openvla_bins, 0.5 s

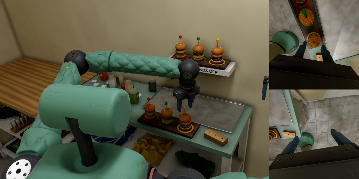R 571 35 972, 12 86 50, 88 13 -45, 110. L 234 81 1167, 4 78 63, 90 -30 31, 50. Camera 817, -12 -86 -49

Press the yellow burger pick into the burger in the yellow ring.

128 128 127 128 128 128 255 97 96 70 128 128 128 115
